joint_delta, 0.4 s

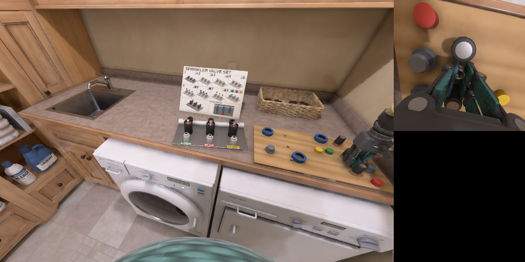R joints 144 19 -35 103 11 -38 151, 606 -644 40, 0 0 -100, 31 95 0, 14. Torso joints 660. Base. Camera 135 7 558, 76 7 -65, 10 -100 0

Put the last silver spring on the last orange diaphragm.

R529483489496491464508486 B500500500
